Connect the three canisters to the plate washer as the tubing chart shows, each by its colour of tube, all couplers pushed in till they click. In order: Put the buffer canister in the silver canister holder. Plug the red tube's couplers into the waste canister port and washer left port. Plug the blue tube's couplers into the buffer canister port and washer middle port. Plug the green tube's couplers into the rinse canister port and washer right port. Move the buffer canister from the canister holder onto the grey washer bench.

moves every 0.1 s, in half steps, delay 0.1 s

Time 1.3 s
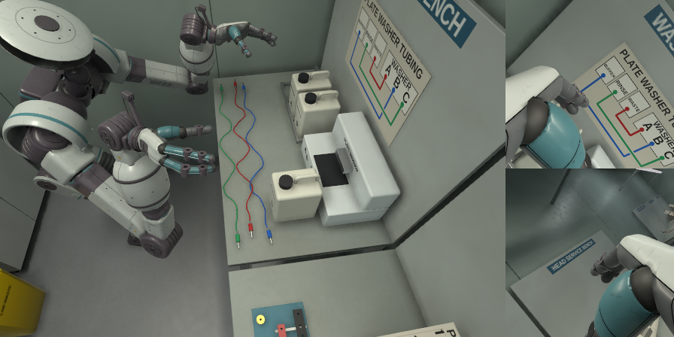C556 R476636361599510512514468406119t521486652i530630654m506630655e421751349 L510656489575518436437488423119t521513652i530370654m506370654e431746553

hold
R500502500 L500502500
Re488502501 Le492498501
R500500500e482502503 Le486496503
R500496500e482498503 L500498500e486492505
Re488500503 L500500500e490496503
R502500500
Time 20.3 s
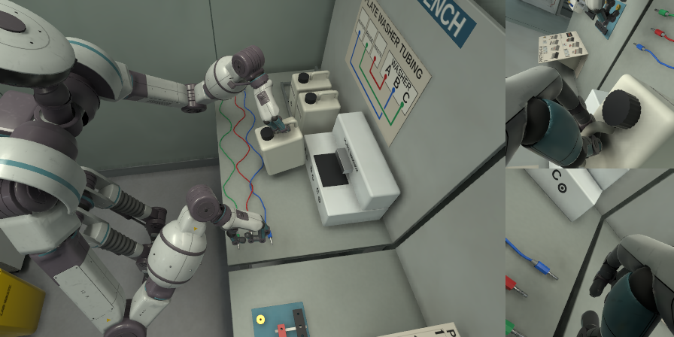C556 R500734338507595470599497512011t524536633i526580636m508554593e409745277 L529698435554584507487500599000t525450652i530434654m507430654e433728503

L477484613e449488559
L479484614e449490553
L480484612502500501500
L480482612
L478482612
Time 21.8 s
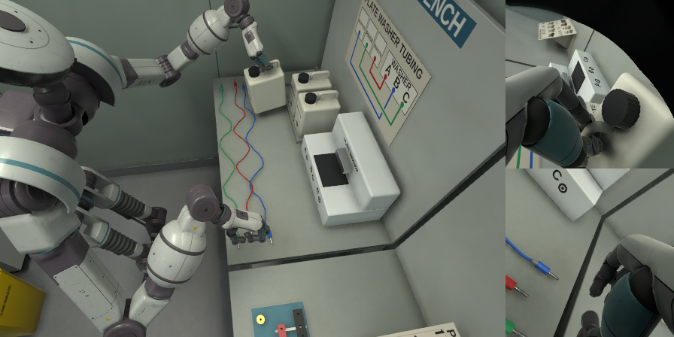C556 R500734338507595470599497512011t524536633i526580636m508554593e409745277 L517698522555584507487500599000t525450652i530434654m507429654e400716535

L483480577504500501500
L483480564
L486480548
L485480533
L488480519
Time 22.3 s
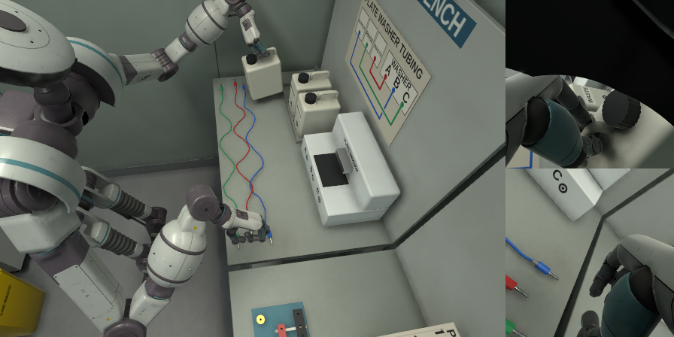C556 R500734338507595469599497512011t524536633i526580636m508554593e409745277 L515698542554584508487499599000t525450652i530434654m507429654e398711539

hold
hold
hold
hold
L491480495499500502500
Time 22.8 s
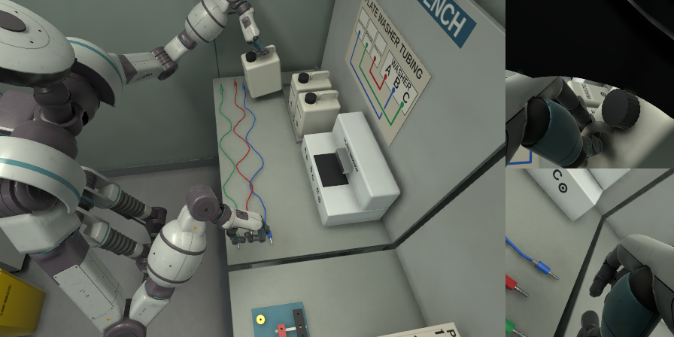C556 R500734338507595469599497512011t524536633i526580636m508554593e409745277 L515698545554584508487499599000t525450652i530434654m507430654e397710540

hold
L498480495500502500500
L507478494500504500500
L519478495500508500500
L534476494500510500500
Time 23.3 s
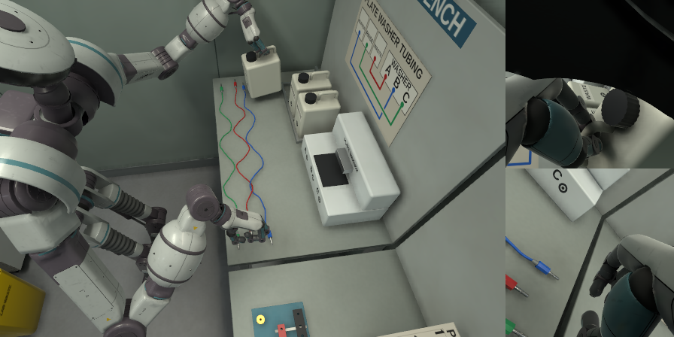C556 R500734338507595469599497512011t524536633i526580636m508554593e409745277 L515698545554584507488499599000t525450652i530434654m507429655e399709540

L551478496500510500500
L567478498500508500500
L580478499500508500500e582466483
L592478501501508498500
L595478503501508498500
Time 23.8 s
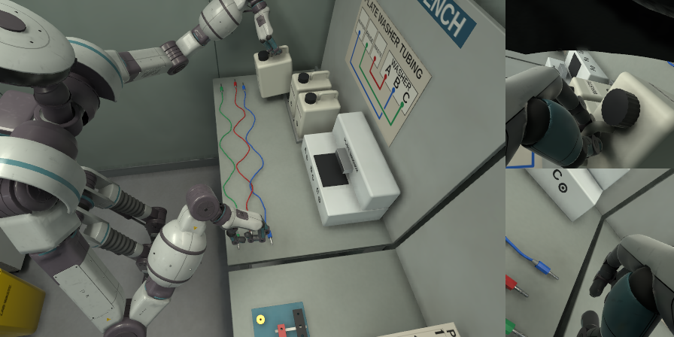C556 R500734338507595469599497512011t524536633i526580636m508554593e409745277 L531697545554584502496499600000t525450652i530434654m507429655e414702539

L588478504
L575478501
L559476502
L543474500
L527474498
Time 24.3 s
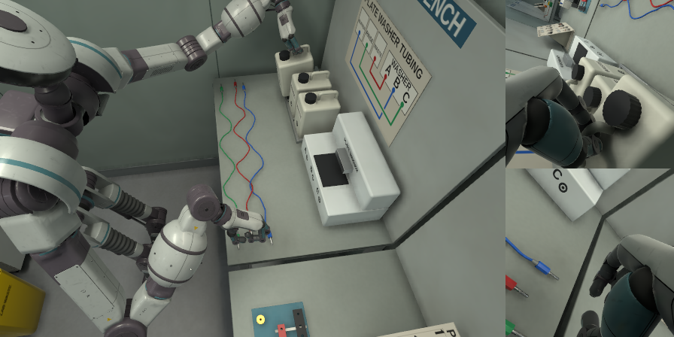C556 R500734338507595469599497512011t524536633i526580636m508554593e409745277 L554698547554584500500500600000t525450652i530434654m507430654e436691531

L512476496
hold
hold
L491478494
hold
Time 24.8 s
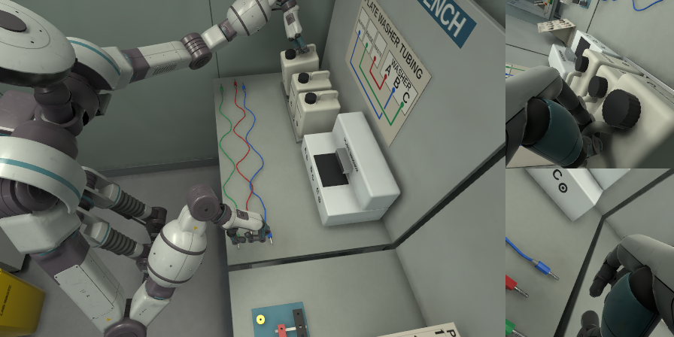C556 R500734338507595469599497512011t524536633i526580636m508554593e409745277 L559697548554584501500499600000t525450652i530434654m507430654e440688529

hold
L492478499
L495478502
L499480504
L501480503
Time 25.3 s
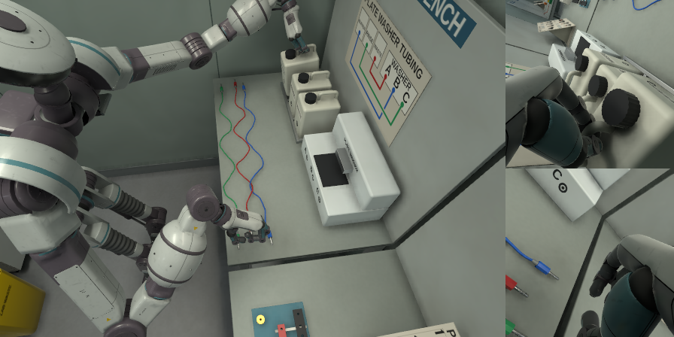C556 R500734338507595469599497512011t524536633i526580636m508554593e409745277 L559697549555584501500499600000t525450652i530434654m507430654e441687529

L502482501
L503480499
L501482496
L500484496
L500486496
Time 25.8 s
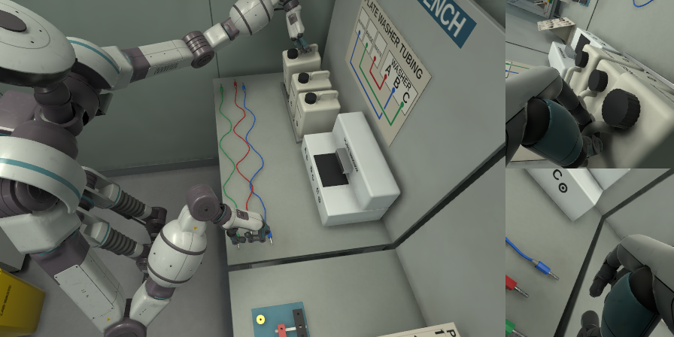C556 R500734338507595469599497512011t524536633i526580636m508554593e409745277 L562698550554584501500499600000t525450652i530434654m507430654e443685528

L497490497
L495490496
L493492497
L491490496
L491490496
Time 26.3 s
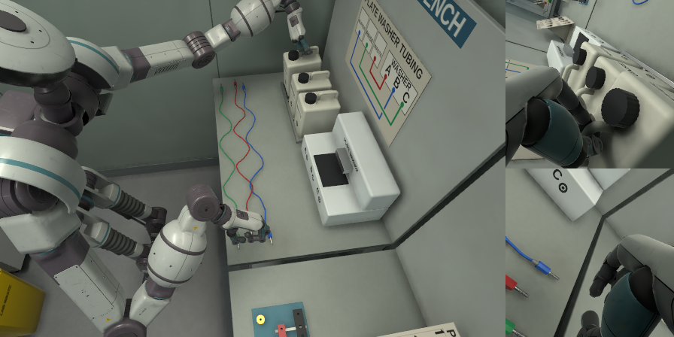C556 R500734338507595469599497512011t524536633i526580636m508554593e409745277 L563701550554584501500499600000t525450652i530434654m507429655e444685527

L491490496
L493490495
L495490496
L499488497
L501486498
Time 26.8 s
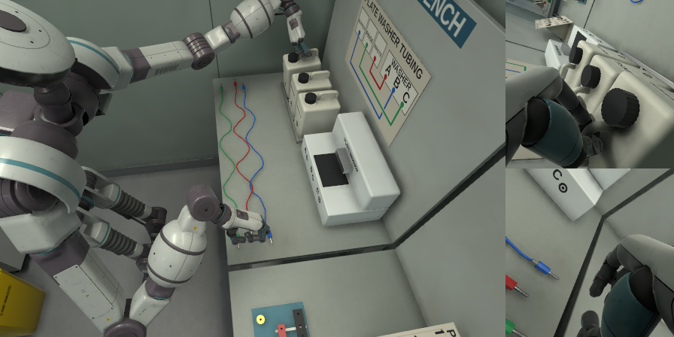C556 R500734338507595469599497512011t524536633i526580636m508554593e409745277 L563704550554584501500499600000t525450652i530434654m507429655e444686527

L501486496
L503484497
L503484497
L503484497
L501486496
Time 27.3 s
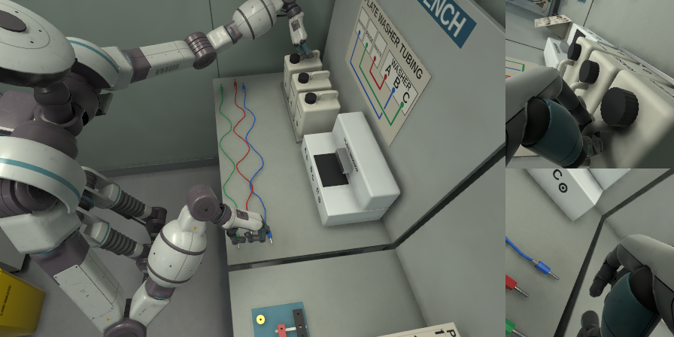C556 R500734338507595469599497512011t524536633i526580636m508554593e409745277 L566705550554584501500499600000t526450652i530434654m507429655e446685526

L503486497
L503486497
L503486497
L499490497
L495492496
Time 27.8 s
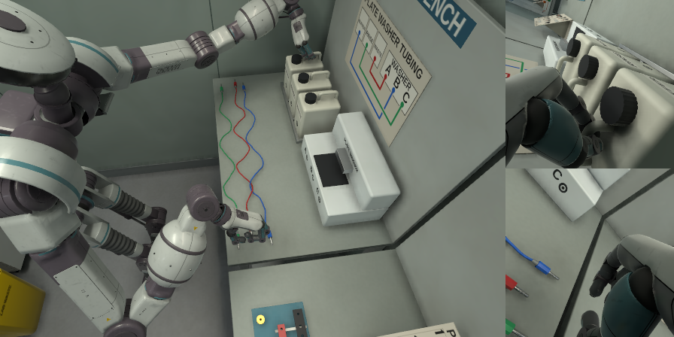C556 R500734338507595469599497512011t524536633i526580636m508554593e409745277 L568707551554584501500499600000t526450652i530435654m507429655e449683524

L493492497
L491494496
L493498495
L493502495
L493500497
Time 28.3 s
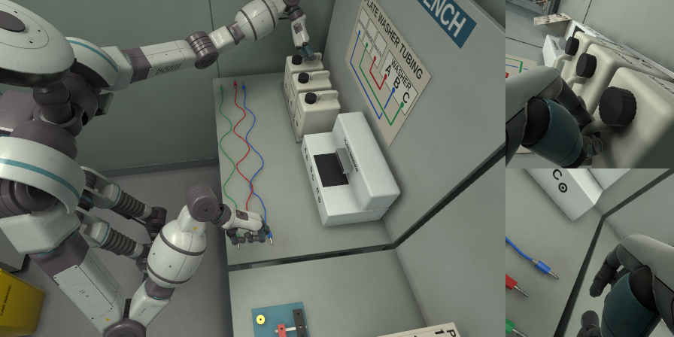C556 R500734338507595469599497512011t524536633i526580636m508554593e409745277 L569708550555584501500499600000t525450652i530435654m507429655e449683524

hold
hold
L494514498t500488496i500507497m500505498
L494516498t501500500i500501500m500501500
L494516498t500501500i500499500m500499500
hold
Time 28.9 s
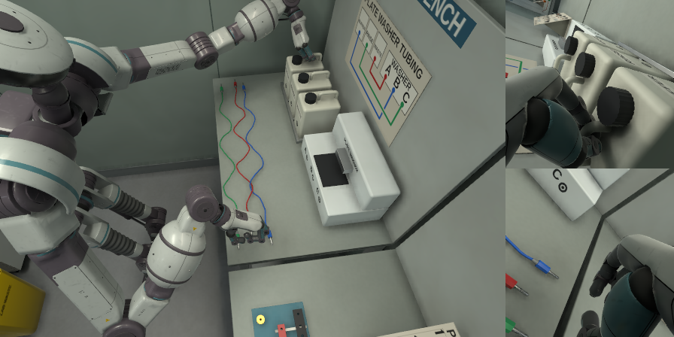C556 R499734338507595470599497512011t524536633i526580636m508554593e409745277 L568709550555583501500499600000t524451653i530435654m506429655e449684524

Lt501500499i500498500m500498500
L496512500i500497500m500498500
L496510500t500504500i500492501m500495500
L494504500t499509501i500485502m500492500
L489496500t498512501i500480502m500490500
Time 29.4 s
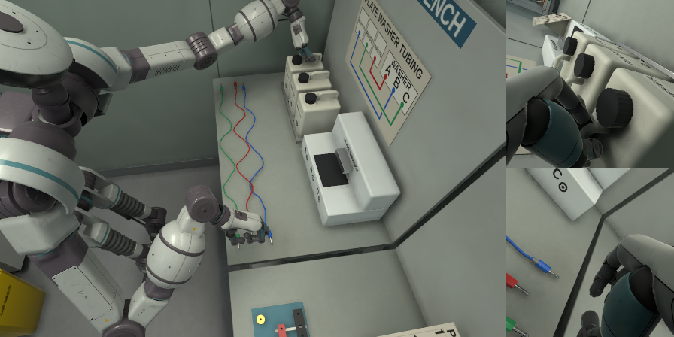C556 R499735338507595470599497512011t524536633i526580636m508554593e408745277 L568709550555583501500499600003t524454652i529434653m506426655e448684524

L485486500t498513500i501478500m500489500
L478468500t499512500i501483499m500489500
L470454499t499512500i500491500m500490500
L466444500t499512500i500495501m500490500
L465442501t500510500i500496501m500492500
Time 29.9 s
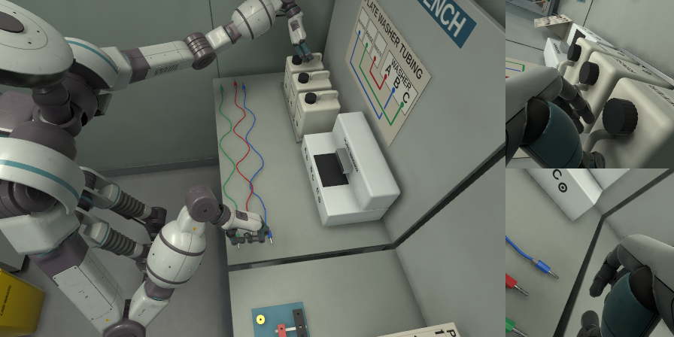C556 R499734338507595470599497512011t524536633i526580636m508554593e409745277 L564704550555584501499499600045t522472653i530405654m506409655e445686527

L472450500i500498500m500496500
L478464500
L489480500
hold
hold
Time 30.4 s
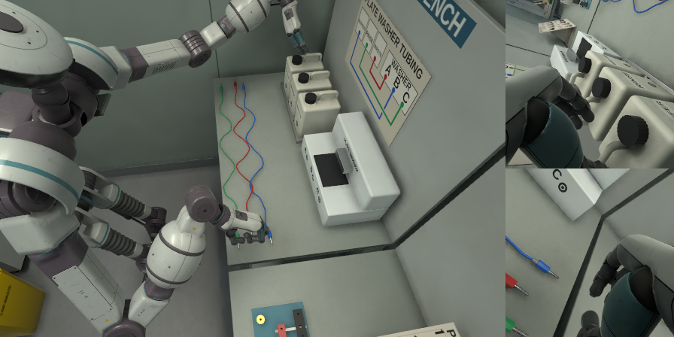C556 R499734338507595470599497512011t524536633i526580636m508554593e409745277 L557693550555584501499499600060t522482653i530402654m506402655e441685530

hold
hold
Lt500501501i500498501m500501499
Lt500508502i498490502m500513494
Lt500518501i495484501m500532476
Lt500524499i493476498m502538454
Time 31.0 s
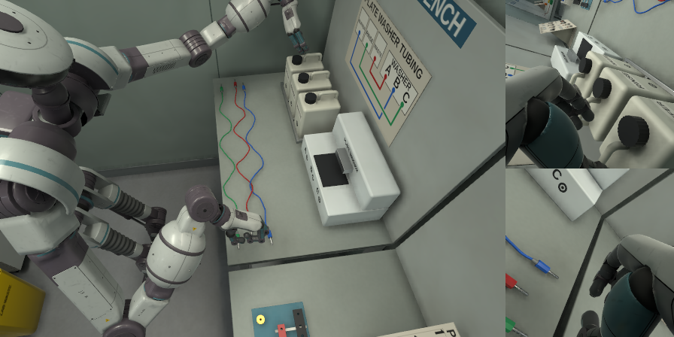C556 R499734338507595470599497512011t524536633i526580636m508554593e409745277 L557693550554584501500499600063t521485654i530398656m506406652e441685530

Lt500521498i494479497m503526450
Lt500514497
hold
Lm500500496
Lm500500498
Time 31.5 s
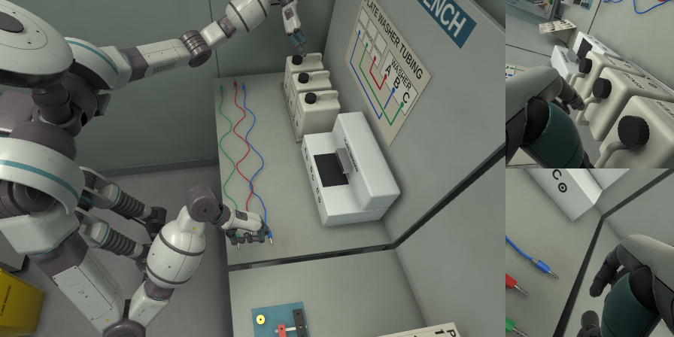C556 R499734338507595470599497512011t524536633i526580636m508554593e409745277 L557693550554584501500499600084t522513652i522372653m509446595e441685530

hold
hold
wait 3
R500502504 L493484491504498495500t500493502i500501501
R501502509 L484466481506494490500t500490502i499505501
R499502513 L468450479508486486500t500488501i499508501
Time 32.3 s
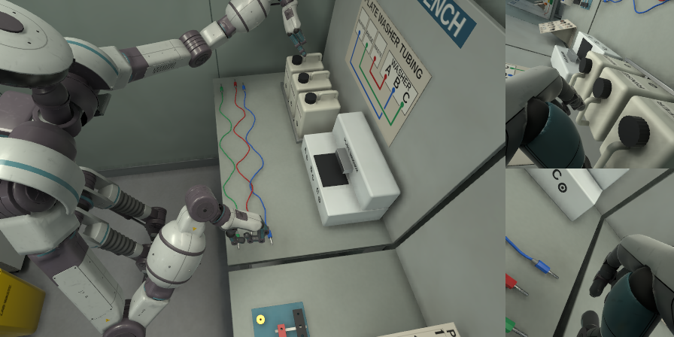C556 R500734338507595470599497512011t524536633i526580636m508554593e409745277 L557692549555583502499498600083t521513652i522373654m509446593e440686530

R499502513 L452446486506478485500t500489500i500509500
R499504514 L437454501503466486500t500490500i500510500
R499504514 L428468515500460489500t500490500i500509500
R500506517 L424486528497456492500t500490499i500510500
R500506517 L424500535492454493500t500490493i500510496
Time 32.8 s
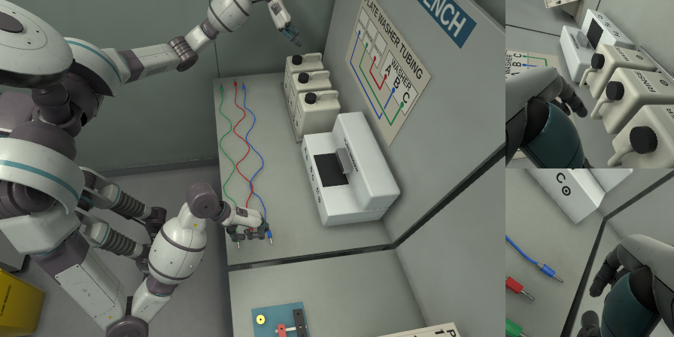C556 R499735341507595470599497512011t524536633i526580636m508554593e410746280 L545681548561576520476494597057t522494653i521388655m509446593e422697537

R502506518 L425516537489454496500t502489486i501510490
R501506520 L425528537487456499500t502491484i502509486
R500508522 L428538536489456502500t502494488i503509485
R499508523 L428546536488456504500t501494493i502509491
R501508524500502500500 L425554533486454503500t500492497i501509496
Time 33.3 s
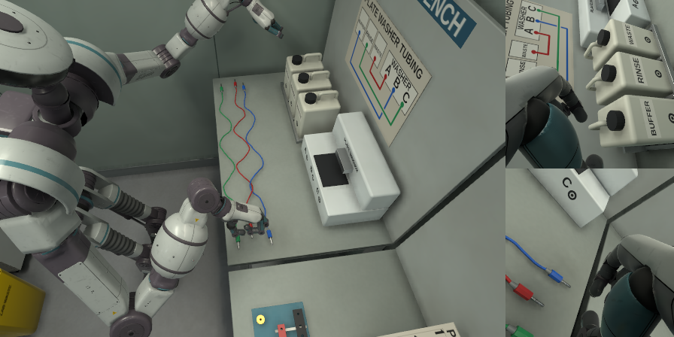C556 R499737346507595470599497512011t524536633i526580636m508554593e411747283 L526685557552577537440502580031t524478636i524406639m509446593e399709540

R501510524 L424556530486454503500t500491499e441564469
R499512523 L423562526485456505500t500493500i501505500
R500510522 L424562524484456507500t500495500i501505500
R500510522 L424564520484456507500t500500499
R499510519 L423566517484458507500t500500499i500502500
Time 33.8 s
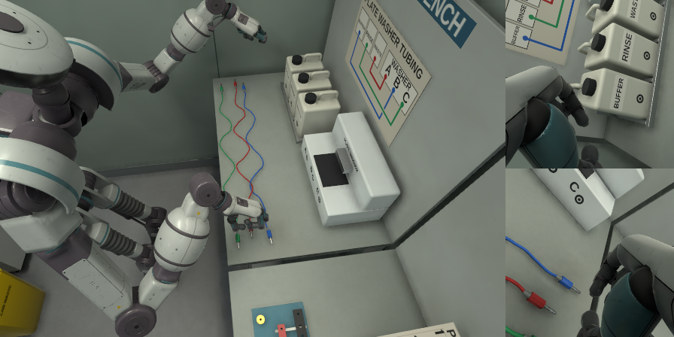C556 R499739352507595470599497511011t524536633i526580636m508554593e412749288 L506699565534584543414509550015t524466634i526417635m509446593e384724532

R500510517 L424570513484460507500t500499500e454554452
R500510515 L428572508484460507500t500501500i500502500e460552448
R501510513 L434578504486462508500t500498499i500504499m500500497e461550446
R500510511 L439584502486462508500t500500501i500499500m500500499e463546447
R500510511 L444588500486464508500t500498500i500498500m500500501e465546446
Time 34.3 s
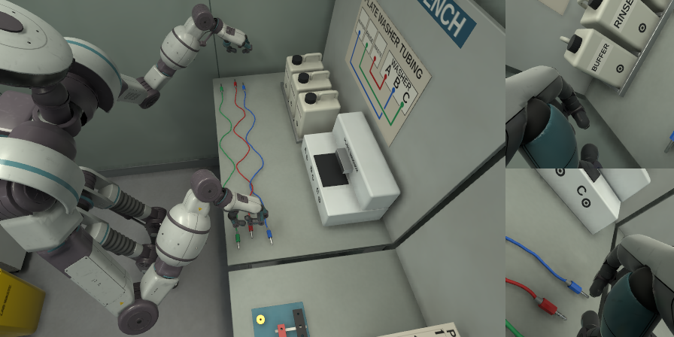C556 R499742356506595470599497511011t524536633i526580636m508554593e412750291 L487717568515591539402510516012t524466633i526421635m509446592e372738520

R500510511 L448586497488466508500e470542445
R501510509 L457578496491472507500t500499500
R500510506 L470568495492476505500
R499512504 L490556498494486504500
R499510502 L509548499
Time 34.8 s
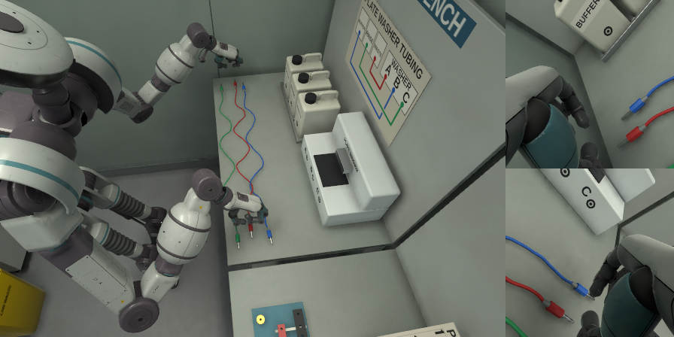C556 R499744359507595470599497511011t524536633i526580636m508554593e412751292 L474737568501595532401505488012t524464633i526419635m509446593e364748507

R502510501 L516538502
R500508500 L514530501502500501500
R500506500 L508514501
hold
L500500500
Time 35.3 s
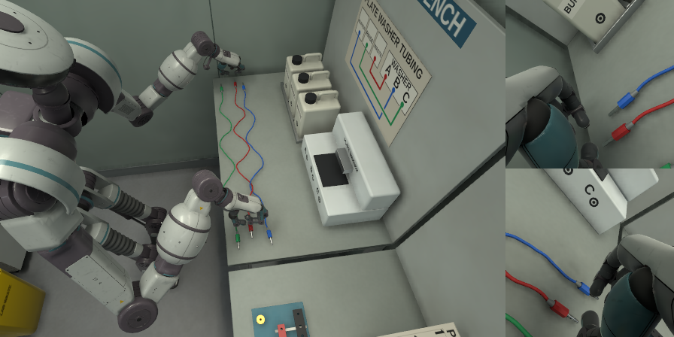C556 R499747359507595470599497511011t524536633i526580636m508554593e411752292 L476746568499595531401503485012t524464633i526419635m509446593e364750504

hold
hold
R502524507 L509522488
R506548513e481506499 L517544479498500499500
R505562515502502501500e475508499 L518560477
R505554510e477506498 L514554482
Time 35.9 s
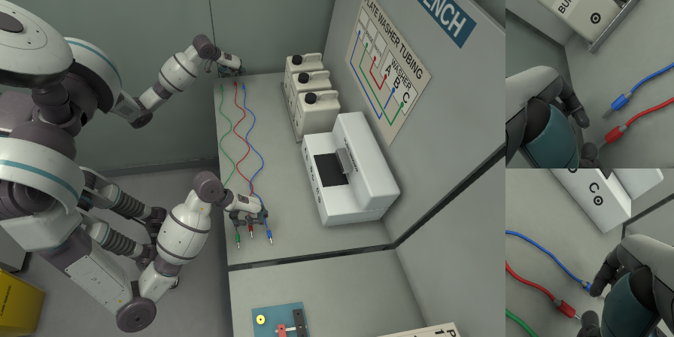C556 R500751360506595470599497511011t524536633i526580636m508554593e409752292 L478751566499595531401503485012t524464633i526419635m509446593e364751501

R502548507 L507548488
R499536502 L502536494
R500522500 L501524498
R500518500 L500518500
L500510500
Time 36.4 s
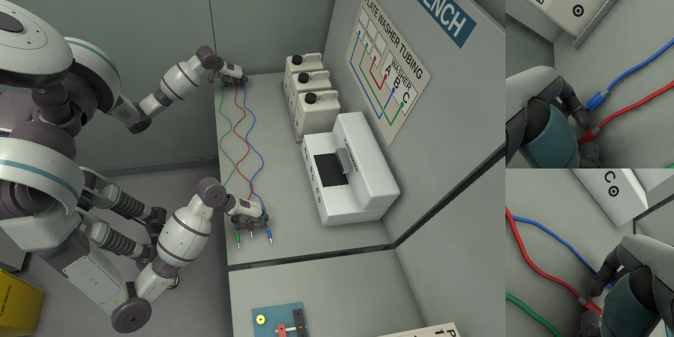C556 R500762362506595470599497510011t524536633i526580636m508554593e404754292 L480761563499595530401504485012t524464633i526419635m509446593e363754496

Ri499501500
R500506500
hold
hold
Ri499502501 Li499500501
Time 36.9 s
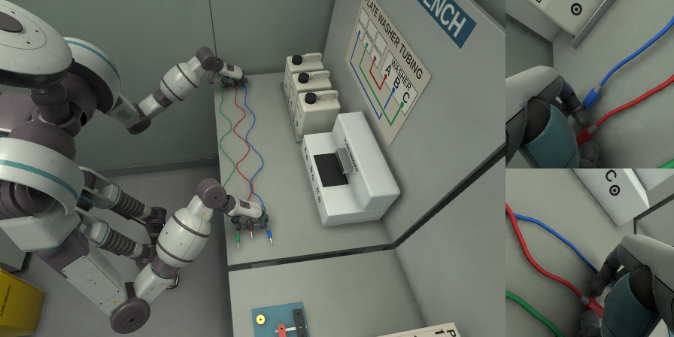C556 R500763362506595471599496510010t524536633i526580634m508554593e404754292 L480762563499595531401504485011t524464633i526419635m509446593e362754496

Rt500503501i500498501 Lt500498500i500503500
Rt500504501i500496501 Lt500496500i500504500
Li500505500
Rt500503500i500496500 Li500504500
Ri500496501 Lt500498500i500504501
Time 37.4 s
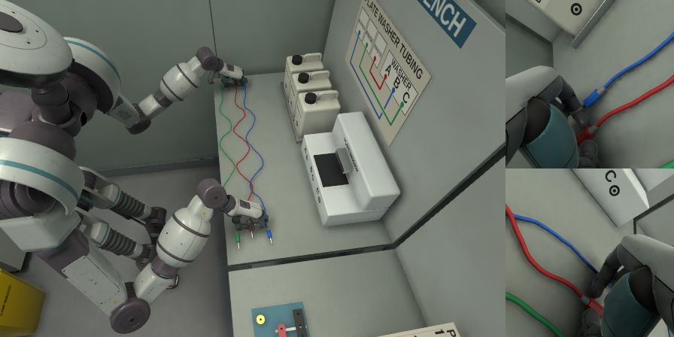C556 R501763362507595471599496510006t524539633i526577635m508554593e404754292 L480762563499595531401504485006t524461633i526423635m509446593e362754496

Rt500502500i500496501 Lt500498500i500504501
Rt500503500i500496501 Lt500497500i500504501
Rt500501499i500498499 Lt500501500i500500501
Rt501507496i501493496m500500497 Lt501495497i501505497m500500498
Rt502513494i502488494m500499496 Lt502489494i502510494m500501496
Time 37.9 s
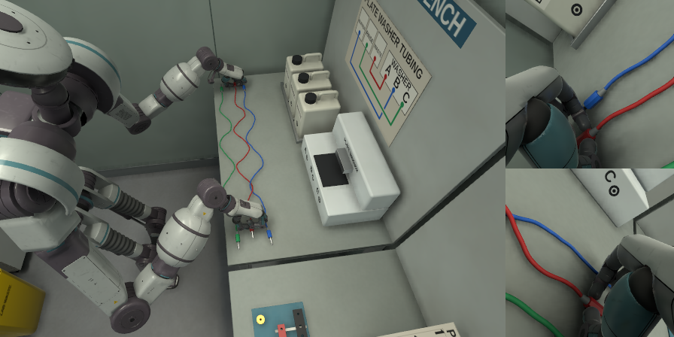C556 R501762362507595471599496510002t524542633i527574635m508554593e404754292 L480762563499595531401504485003t524459633i527427635m509446593e362754496

Rt502514493i502487494m500500496 Lt502485493i503514493
Rt502514494i502486494m500500496 Lm500500496
R498498499m500500496 L500496500t502486494i503514493m500500496
R498488499i503486493m500500496 L500486500t502486494i502515493m500500496
R501474503m500500496 L503468497t502486494i501515492m500500496e513496510
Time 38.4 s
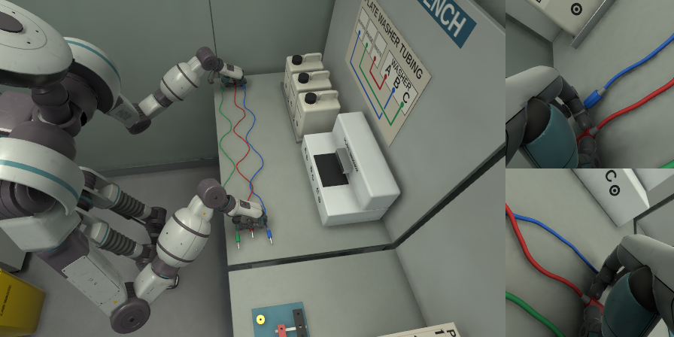C556 R500763362506595471599496510000t524543632i527572634m508554586e404754292 L480762563499595530401504485000t524457632i529428635m509446587e362754496

R505456508t502511495i502489494m500500496 L507452492t502489496i500512494m500500496e520494514
R513450522499494502500t502506498i501493497m500500496 L518446475499506502500t502493498i500508496m500500496e523492518
R523446541497482501500t502505498i501494497 L532448450499516502500t502495498i500507496m500500496e526488521
R534458561497468503500i501494497m500501498 L550460427501528503500m500499497e528488522
R540478574496458505500m500502499 L558480413500540504500e524488522
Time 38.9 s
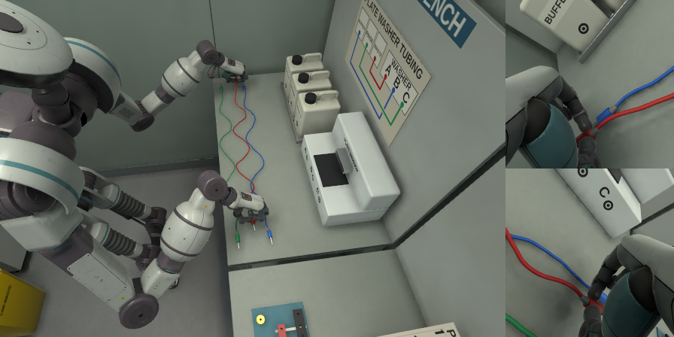C556 R503752366508595470599497516000t524543633i528572635m508554580e412752296 L483751558500595531401504490000t524457633i527428635m509446581e367752499

R542494579495452507500t502507497i501492496 L560496407500548504500t502492497i502508496m500498499e523486524
R540500574495450507500t502509496i502491495 L558500411500552504500t502490496i502510495e524484527
R536502568497448507500t502511495i502489494 L554500418500552504500t502489495i502511494e528482528
R535502563498448506500t502512494i502488493 L550500421500554504500t502487494i502513492e531480529
R534500561498450506500t502514494i502487493 L549500425499554504500t502486493i503514491e536478529
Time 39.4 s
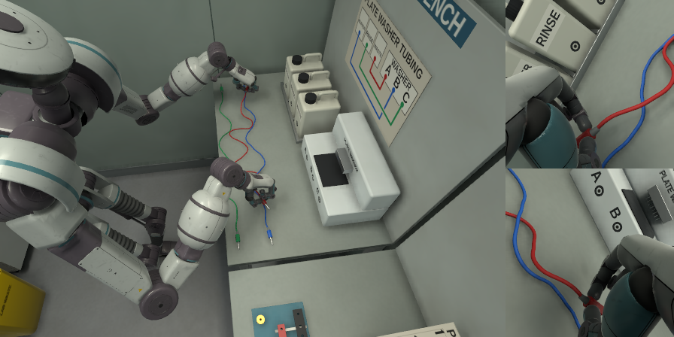C556 R513750384515594470585504553000t524543632i528572635m508556579e428746300 L497749536508595531404499529001t524457633i527428635m509444578e373749506

R532502560497450507500t503514493i503486492 L548502426499554504500t502485493i503515491e541478527
R534502561497450507500t503516493i503485492 L547502428499552504500t502484493i503516491e548478525
R534502561498448506500t503515493i502484491 L548500426500552504500e556476522
R534502561500448506500 L551500425500552506500e562476518
R534500561499450508500 L551498423500554504500e570476512
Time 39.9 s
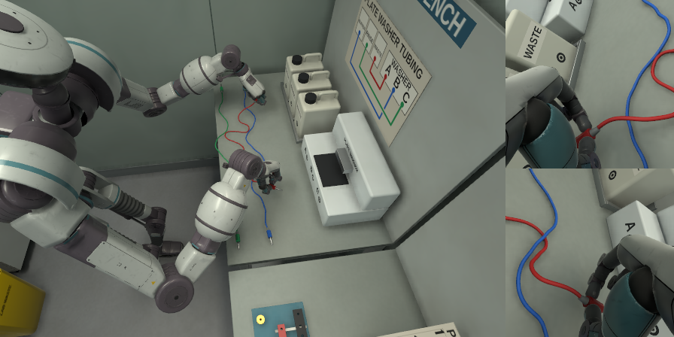C556 R522750400523594473554511584000t523545632i531572635m508556579e441739304 L509749517518595527428494569000t524457633i527428636m509444578e384743513

R537504566497450507500 L553502420499554504500e575478506
R540502569497450507500 L556502417498554506500e583480496
R544500573498450506500 L562500413498550506500e593478487
R550504575498452506500 L568502408500546504500e599480477
R551508572498460506500 L568506413501536503500e591484469
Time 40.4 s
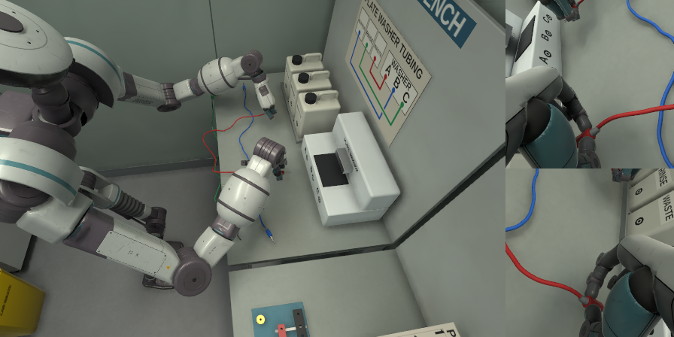C556 R532750417527594481512516598000t523545632i532572635m508556579e456728315 L523749496523596518466491594000t524456633i527428636m509444578e404737513

R551508563499474504500 L564506429499522502500e578490466
R546506548501488503500t505514494 L554506450497510501500e557494469
R536508535502496501500 L541506467498504499500e541498473
R524502522 L527502480
hold
